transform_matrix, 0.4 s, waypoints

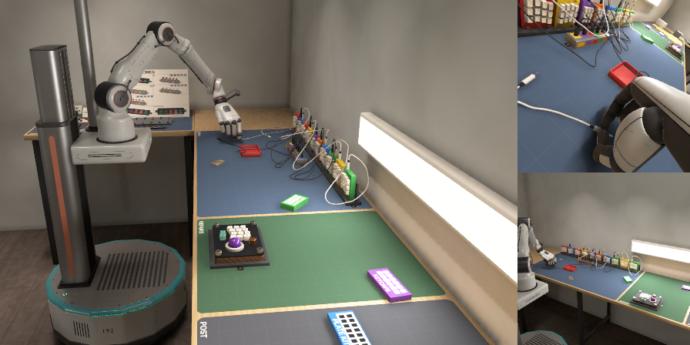R 588 273 2, 13 4 -99, 30 -96 0, 0, tips 24 54 155, 27 76 157, 9 64 88, -15 61 78, -32 60 72. Base. Camera 420 -1955 659, 12 93 -35, 99 -12 1
matrix: 0.946 0.296 0.132 0.588 0.293 -0.955 0.043 0.273 0.139 -0.002 -0.990 0.002; gripper: 0.000; thumb: 0.024 0.054 0.155; index: 0.027 0.076 0.157; middle: 0.009 0.064 0.088; ring: -0.015 0.061 0.078; little: -0.032 0.060 0.072
base: 0.000 0.000 0.000

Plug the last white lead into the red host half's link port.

matrix: 0.946 0.297 0.131 0.588 0.294 -0.955 0.044 0.273 0.138 -0.003 -0.990 0.000; thumb: 0.026 0.063 0.151; index: 0.028 0.067 0.153; ring: -0.015 0.062 0.078; little: -0.031 0.060 0.072
